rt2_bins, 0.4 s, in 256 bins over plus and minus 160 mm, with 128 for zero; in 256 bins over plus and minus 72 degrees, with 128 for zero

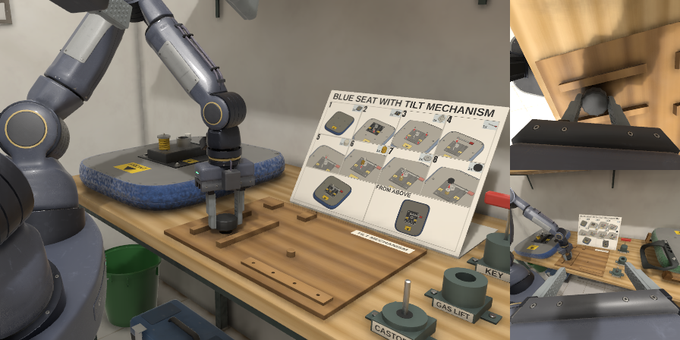R 283 -346 415, 62 67 -41, 75 -66 5, 110. L 410 139 35, 0 0 -100, 99 17 0, 46. Base. Camera 248 -724 391, 24 93 -28, 97 -25 0

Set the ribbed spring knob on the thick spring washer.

0 128 128 128 128 128 128 0 129 128 134 128 128 128 173 128 128 128
